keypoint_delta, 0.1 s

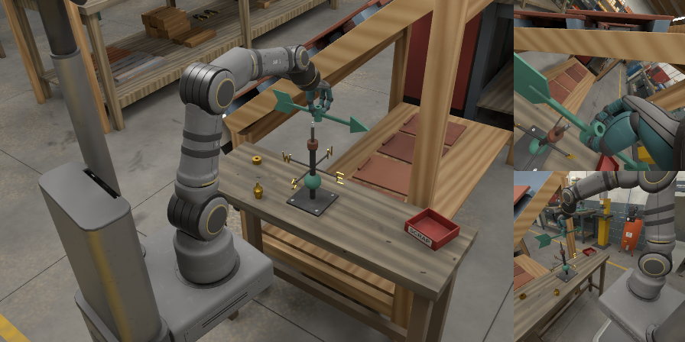R 123 684 1214, 0 100 0, 76 0 65, 14, tips 13 23 104, 19 50 106, 4 50 105. Base. Camera 1758, -4 58 81, 100 6 0

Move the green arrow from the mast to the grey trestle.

R522500458508501514494501485t502515495i499489496m500495498
